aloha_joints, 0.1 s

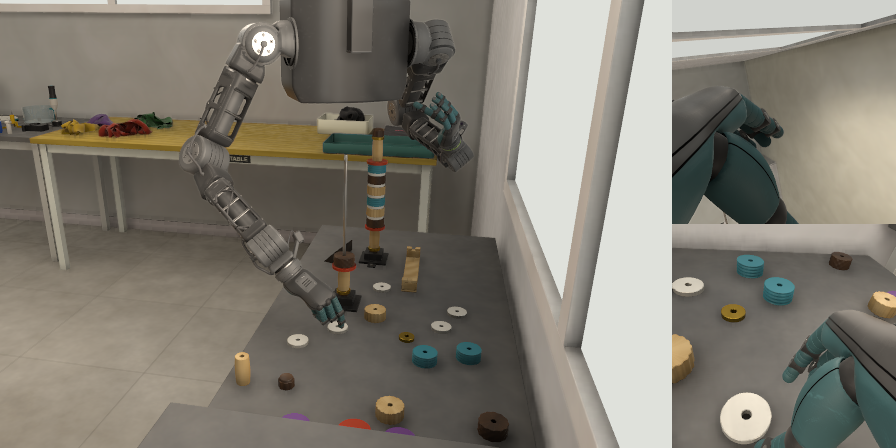R joints 2 32 -27 84 67 -41 -20, 444 -184 44, -17 35 -92, 89 46 0, 37, tips 15 11 125, 15 83 126, 6 44 74, -10 40 66. L joints -52 5 6 134 149 -71 -20, 207 154 492, -18 -76 63, -96 -2 -29, 96, tips 15 12 123, 21 -106 124, 4 -106 125, -13 -107 122. Torso joints 497. Base. Camera 1545 -536 695, -89 30 -34, 31 95 1
[-0.916, 0.089, 0.105, 2.337, 2.594, -1.244, -0.350, 1.00, 0.015, 0.012, 0.123, 0.021, -0.106, 0.124, 0.004, -0.106, 0.125, -0.013, -0.107, 0.122, 0.039, 0.563, -0.479, 1.459, 1.168, -0.709, -0.355, 0.39, 0.015, 0.011, 0.125, 0.015, 0.083, 0.126, 0.006, 0.044, 0.074, -0.010, 0.040, 0.066, 0.497, 0.000, 0.000, 0.000]

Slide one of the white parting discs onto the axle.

[-0.915, 0.090, 0.105, 2.337, 2.595, -1.244, -0.350, 1.00, 0.015, 0.012, 0.123, 0.021, -0.106, 0.124, 0.004, -0.106, 0.125, -0.013, -0.107, 0.122, 0.039, 0.555, -0.484, 1.455, 1.160, -0.704, -0.353, 0.39, 0.015, 0.011, 0.125, 0.015, 0.083, 0.126, 0.007, 0.044, 0.074, -0.010, 0.040, 0.066, 0.497, 0.000, 0.000, 0.001]
